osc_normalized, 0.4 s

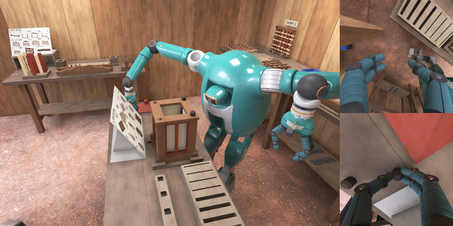R 347 -576 -23, 0 0 -100, -44 90 1, 15, tips 0 -15 144, 12 17 145, -12 17 146. L 352 441 291, -1 0 -100, 1 -100 0, 49, tips 0 34 145, 12 -33 146, -12 -32 146. Base. Camera 989 567 766, -56 -63 -53, -75 67 -1

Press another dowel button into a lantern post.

[-0.008, -0.004, 0.072, 0.000, 0.000, 0.000, 0.99, 0.000, 0.000, 0.000, 0.000, 0.000, 0.000, 0.000, 0.000, 0.000, 0.000, 0.000, 0.000, 0.000, 0.000, 0.000, 0.22, 0.000, 0.000, 0.000, 0.000, 0.000, 0.000, 0.000, 0.000, 0.000, 0.000, 0.000, 0.000]
